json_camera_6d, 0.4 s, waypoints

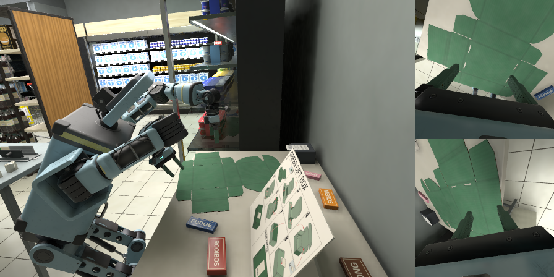R -150 157 1103, 61 73 31, -79 58 18, 55. L 33 -8 1168, 8 93 35, 18 34 -92, 110. Base. Camera 604, -7 -93 -35
{"right": {"position": [-0.150, 0.157, 1.103], "rotation": [0.047, 0.357, -0.933, -0.790, 0.585, 0.184], "gripper": 0.055}, "left": {"position": [0.033, -0.008, 1.168], "rotation": [0.981, -0.134, 0.139, 0.177, 0.337, -0.925], "gripper": 0.110}, "base": [0.000, 0.000, 0.000]}

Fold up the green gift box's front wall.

{"right": {"position": [-0.149, 0.158, 1.104], "rotation": [0.047, 0.356, -0.933, -0.790, 0.585, 0.184], "gripper": 0.055}, "left": {"position": [0.039, 0.060, 1.188], "rotation": [0.976, 0.004, -0.220, -0.205, 0.379, -0.903], "gripper": 0.100}, "base": [0.000, 0.000, 0.000]}
